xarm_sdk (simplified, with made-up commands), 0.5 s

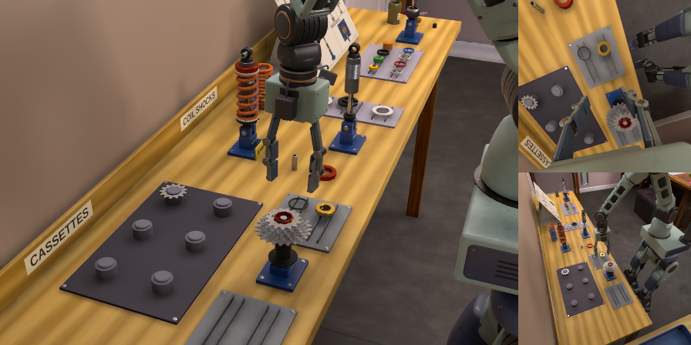R 415 -60 145, 1 6 -100, -99 12 0, 70. Base. Camera 68 949 806, 32 -79 -53, -93 -38 0
arm.set_servo_cartesian([414.9, -59.7, 144.6, 180.0, 3.4, -97.1])
arm.set_gripper_position(430)
base.move(0.0, 0.0, 0.0)

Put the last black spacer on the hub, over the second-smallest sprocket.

arm.set_servo_cartesian([432.5, -148.3, 81.0, 180.1, 0.0, -91.8])
arm.set_gripper_position(292)
base.move(0.0, -0.1, 0.0)
